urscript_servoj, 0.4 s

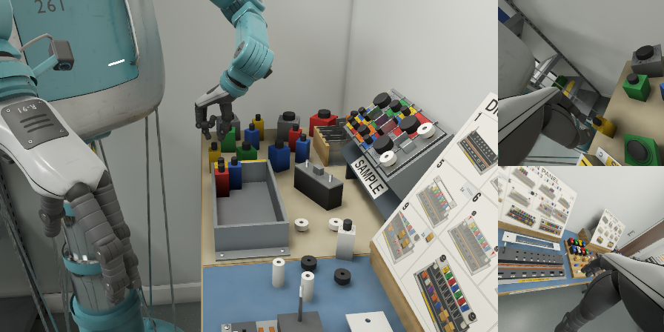R joints 31 26 -17 109 23 -93 23, 507 -253 272, 0 0 -100, 100 0 0, 96, tips 15 -12 123, 21 106 124, 4 106 125. L joints 4 58 -41 122 76 -95 -114, 144 277 105, 0 0 -100, 95 31 0, 8, tips 15 -31 124, 15 -63 126, 6 -44 72. Torso joints 503. Base. Camera 814 -390 512, -57 68 -46, 77 64 -1
servoj([0.5375, 0.4598, -0.2901, 1.9052, 0.3952, -1.6245, 0.3989]) # right
rq_move(0) # right
set_thumb([0.015, -0.012, 0.123]) # right
set_index([0.021, 0.106, 0.124]) # right
set_middle([0.004, 0.106, 0.125]) # right
servoj([0.0619, 1.0169, -0.7218, 2.1261, 1.3328, -1.6595, -1.9977]) # left
rq_move(234) # left
set_thumb([0.015, -0.031, 0.124]) # left
set_index([0.015, -0.063, 0.126]) # left
set_middle([0.006, -0.044, 0.072]) # left
set_torso([0.503])
set_base([0.000, 0.000, 0.0000])

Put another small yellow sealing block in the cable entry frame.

servoj([0.0326, 1.0620, -0.7378, 2.1606, 1.3122, -1.6521, -2.0510]) # left
set_middle([0.006, -0.044, 0.074]) # left
set_base([0.000, 0.000, 0.0002])
